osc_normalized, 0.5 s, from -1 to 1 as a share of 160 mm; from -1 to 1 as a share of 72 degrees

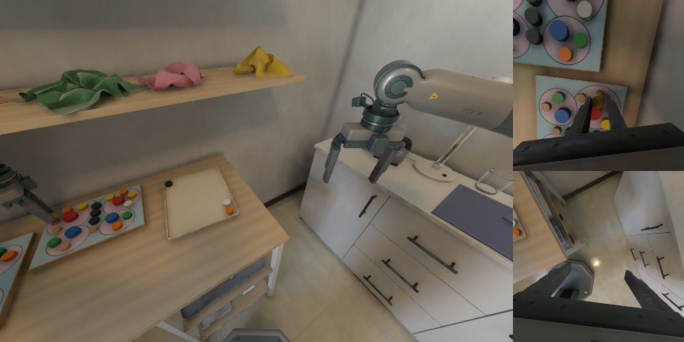R 515 -270 241, 0 0 -100, 0 -100 0, 128. L 495 758 60, 0 -1 -100, 68 73 -1, 30. Base. Camera 139 3 586, 76 1 -65, 1 -100 0

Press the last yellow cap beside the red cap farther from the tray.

[0.000, 0.000, 0.000, 0.000, 0.000, 0.000, -1.00, -0.004, 0.018, -0.007, 0.000, 0.001, 0.005, 1.00, 0.000, 0.000, 0.000]
